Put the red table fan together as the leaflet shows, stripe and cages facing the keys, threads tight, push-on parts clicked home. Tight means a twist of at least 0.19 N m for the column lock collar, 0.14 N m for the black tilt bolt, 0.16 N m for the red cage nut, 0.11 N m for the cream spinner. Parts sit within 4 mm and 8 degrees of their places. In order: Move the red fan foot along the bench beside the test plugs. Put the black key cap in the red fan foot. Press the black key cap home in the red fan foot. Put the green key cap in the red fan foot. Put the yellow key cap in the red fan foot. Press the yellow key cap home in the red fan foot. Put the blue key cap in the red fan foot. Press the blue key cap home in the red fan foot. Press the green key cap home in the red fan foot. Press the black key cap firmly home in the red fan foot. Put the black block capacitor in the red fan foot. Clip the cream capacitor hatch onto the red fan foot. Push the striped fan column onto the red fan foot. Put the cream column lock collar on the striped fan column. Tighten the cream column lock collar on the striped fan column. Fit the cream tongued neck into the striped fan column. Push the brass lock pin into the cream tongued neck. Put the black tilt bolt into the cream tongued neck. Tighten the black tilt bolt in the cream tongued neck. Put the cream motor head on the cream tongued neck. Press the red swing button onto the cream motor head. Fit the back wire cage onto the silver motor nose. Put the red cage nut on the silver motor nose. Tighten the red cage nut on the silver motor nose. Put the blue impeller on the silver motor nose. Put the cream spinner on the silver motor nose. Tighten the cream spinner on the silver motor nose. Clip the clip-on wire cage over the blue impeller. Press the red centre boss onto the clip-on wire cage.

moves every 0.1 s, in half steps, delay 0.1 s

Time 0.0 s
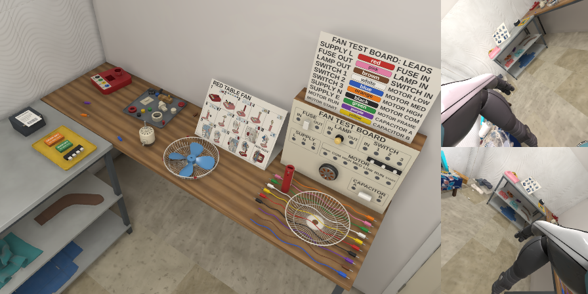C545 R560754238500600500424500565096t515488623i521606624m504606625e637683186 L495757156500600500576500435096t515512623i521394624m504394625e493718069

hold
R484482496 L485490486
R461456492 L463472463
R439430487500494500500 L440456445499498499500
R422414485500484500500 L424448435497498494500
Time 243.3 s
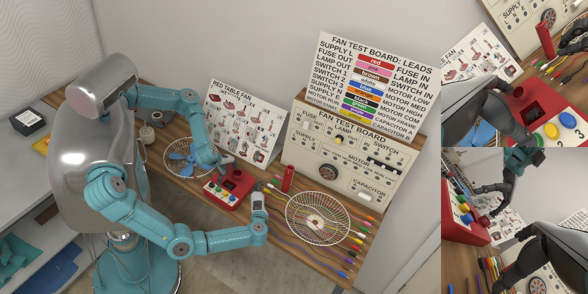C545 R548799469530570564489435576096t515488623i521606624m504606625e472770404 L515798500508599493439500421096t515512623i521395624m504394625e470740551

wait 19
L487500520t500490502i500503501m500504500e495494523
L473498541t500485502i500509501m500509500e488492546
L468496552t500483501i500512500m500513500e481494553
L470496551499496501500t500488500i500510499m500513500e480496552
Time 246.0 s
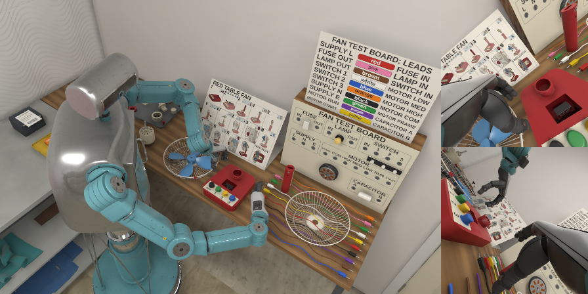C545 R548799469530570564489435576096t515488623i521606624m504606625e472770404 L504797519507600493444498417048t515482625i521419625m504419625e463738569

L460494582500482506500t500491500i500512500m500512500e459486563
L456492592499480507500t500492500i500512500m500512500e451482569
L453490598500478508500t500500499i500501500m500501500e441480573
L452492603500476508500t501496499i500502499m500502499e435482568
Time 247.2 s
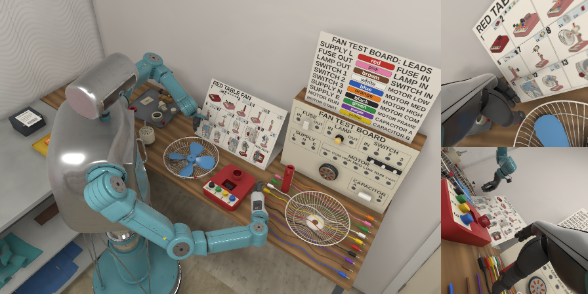C545 R548799469530570564489435576096t515488623i521606624m504606625e472770404 L476793574497600495487494401019t515470625i521436625m504435625e424727602

L464498560503482503500
L464498560503482503500
L464498560502484504500i500499500
L463498558502484504500
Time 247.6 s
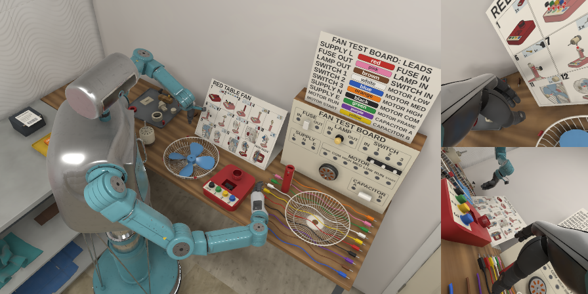C545 R548799469530570564489435576096t515488623i521606624m504606625e472770404 L468792587495600495500495400020t515471624i521436625m504435625e413724605

L460498558501482501500
L456498563503480503500
L444500579503476503500
L432502592503472503500
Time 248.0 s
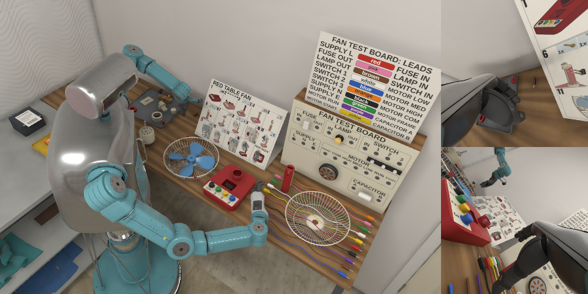C545 R548799469530570564489435576096t515488623i521606624m504606625e472770404 L458792602494600496516497401020t515471624i521435625m504435625e402720606

L423502598504470501500
L419502597504470501500
L416506594504468501500
L415508590504468501500e446486491
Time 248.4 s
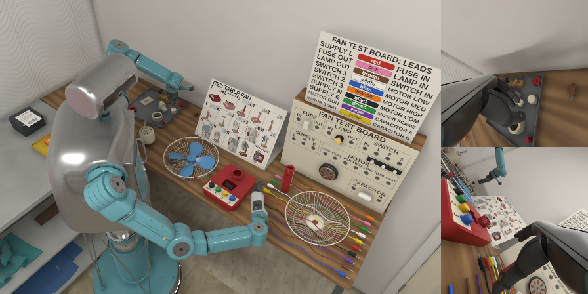C545 R548799469530570564489435576096t515488623i521606624m504606625e472770404 L441793623494600497538499407020t515471624i521435625m504435625e387714605

L417510584504472498500
L421512577504474498500
L421516571504474498500
L421520568503472497500
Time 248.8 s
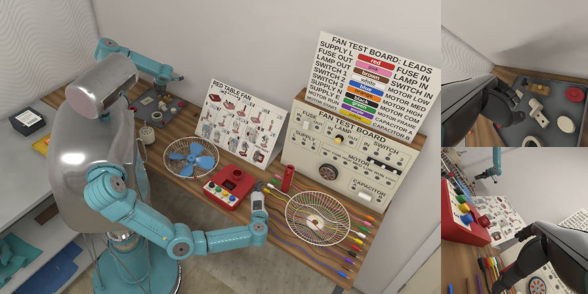C545 R548799469530570564489435576096t515488623i521606624m504606625e472770404 L423796640495600498556501417020t515471624i521435625m504435625e379712603

L418526566504472496500
L420534560504472496500
L438538547504478496500
L460538529503484497500
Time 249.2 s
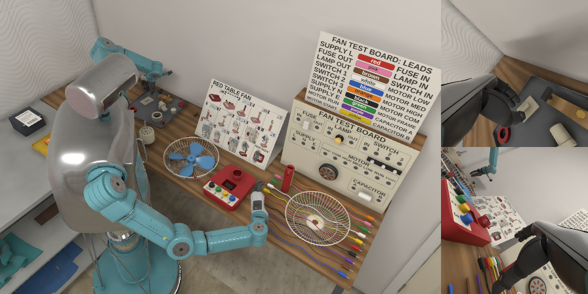C545 R548799469530570564489435576096t515488623i521606624m504606625e472770404 L407803652499600499571500430020t515471624i521435625m504435625e377711602

L479526514501492499500
L492514506501496499500
L496506502
hold
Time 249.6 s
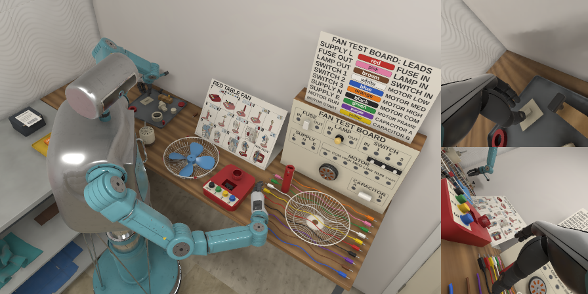C545 R548799469530570564489435576096t515488623i521606624m504606625e472770404 L404807655500600500575500433020t515471624i521435625m504435625e379712603

L500502500
hold
hold
hold
L500520500
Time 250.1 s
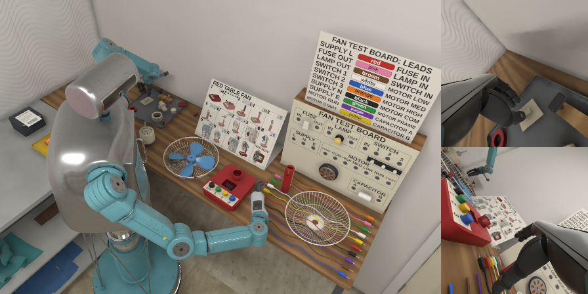C545 R548799469530570564489435576096t515488623i521606624m504606625e472770404 L404807655500600500575500433020t515471624i521435625m504435625e379712603

L500540500500498500500
L500546500
L500538500
L500520500
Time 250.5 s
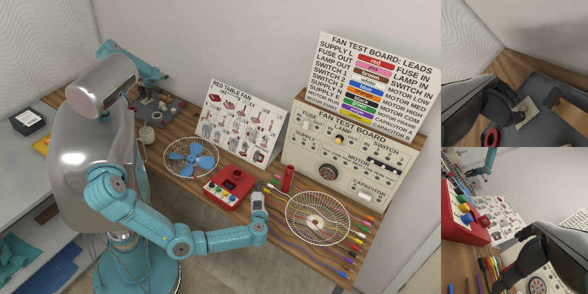C545 R548799470530570564489435576096t515488623i521606624m504606625e472770404 L404815655500600500575500434020t515471624i521435625m504435625e385715604

L500506500
hold
Lt500495500i500505500m500505500
hold
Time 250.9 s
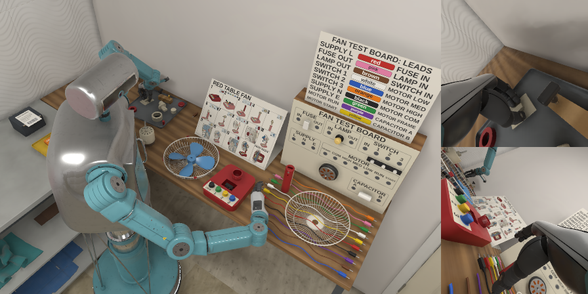C545 R548799469530570564489435576096t515488623i521606624m504606625e472770404 L404816655500600500575500434019t515470624i521436625m504437625e385716605

Lt500495500i500505500m500505500
Lt500495500m500501500
Lt500495500i500500499
Lt500494500i500499500m500499500
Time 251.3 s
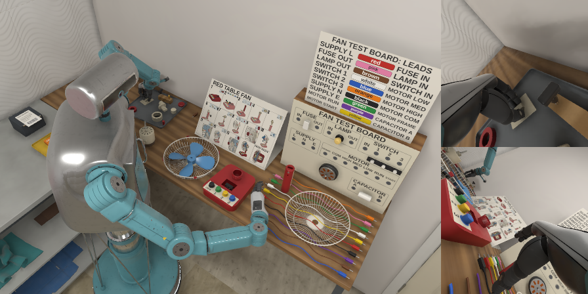C545 R548799469530570564489435576096t515488623i521606624m504606625e472770404 L404816655500600500575500434011t515466625i521440625m504439626e385716605

Lt500494500
Lt500493499
Lt500496498i500502499m500503499
Lt501493497i499506498m500505498
Lt501490496i499508497m500506497
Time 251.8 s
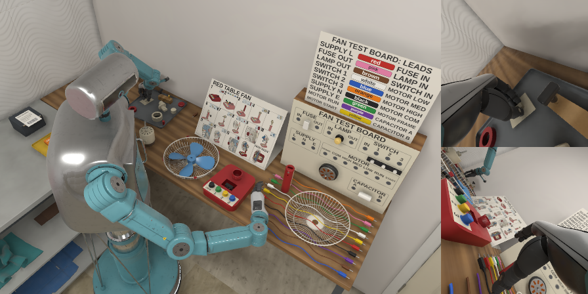C545 R548799469530570564489435576096t515488623i521606624m504606625e472770404 L404816655500600500575500434009t515463625i521439625m504439626e385716605

Lt501489496m500505498
hold
hold
L500470500t501490497i500505499m500504499
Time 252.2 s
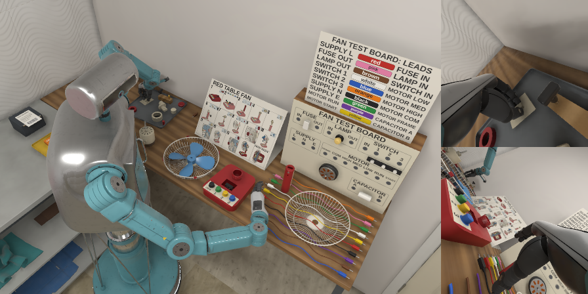C545 R548799469530570564489435576096t515488623i521606624m504606625e472770404 L404816655500600500575500434007t515462624i521440625m504440625e385716605

L504442496t501491498m500503499e458480489
L513440482t500492498e461484489
L528454469500502500500i500505499e477488492
L541470459497508500500t500493498e486494495
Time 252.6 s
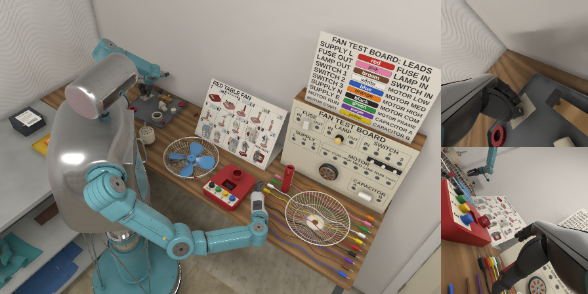C545 R548799469530570564489435576096t515488623i521606624m504606625e472770404 L407805651500600500575500433008t515462625i521439625m504440625e378712603

L545480451496514502500i500504499
L549486447494518503500
L550488443493518502500
L554492438494520500500
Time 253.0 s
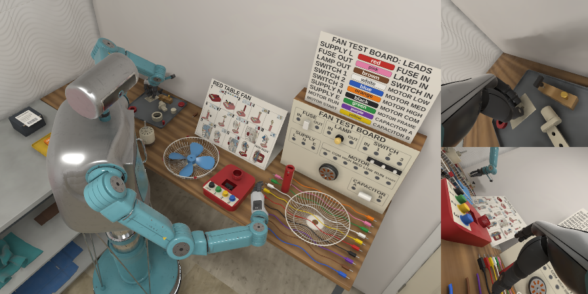C545 R548799469530570564489435576096t515488623i521606624m504606625e472770404 L417801639498600497566499425008t515463625i521439626m504440625e378712603

L557492435494522500500t500493498
L559492430494522500500
L563492425494524500500
L566492419494526500500
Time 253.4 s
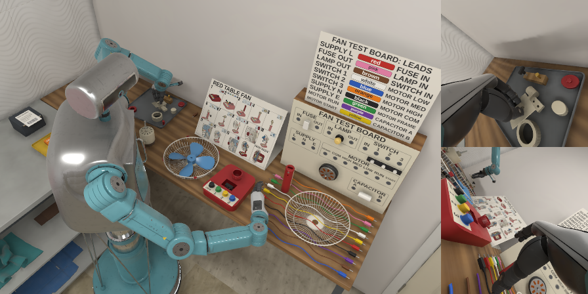C545 R548799469530570564489435576096t515488623i521606624m504606625e472770404 L430799624498600494552496415008t515463625i521439626m504440625e382713604

L569492414494526500500
L573492409496526499500
L574492405496528499500
L575492403496530499500
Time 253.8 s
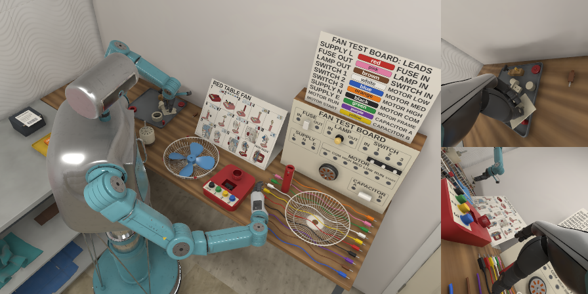C545 R548799469530570564489435576096t515488623i521606624m504606625e472770404 L446797605497600492534493406008t515463625i521439626m504440625e394718606

L575492401496530499500
L574494402496528499500
L572494404497528497500e594524489
L571494402497528497500e597520483
